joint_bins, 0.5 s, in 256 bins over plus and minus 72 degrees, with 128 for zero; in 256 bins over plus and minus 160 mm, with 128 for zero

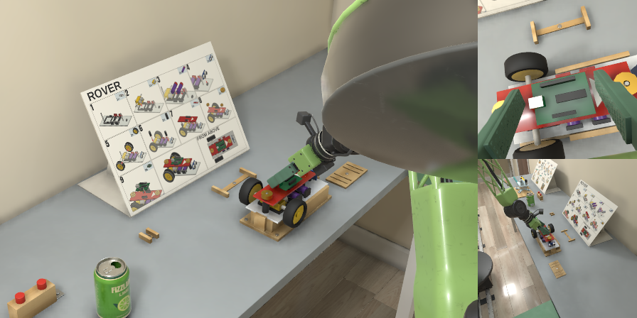R joints 17 35 119 101 27 41, 846 -132 907, 58 29 -76, 45 -89 0, 80. Torso joints 570. Base. Camera -337 565 1794, 76 -37 -53, -42 -91 4

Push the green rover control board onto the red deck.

129 112 140 119 128 137 195 128 128 128 128
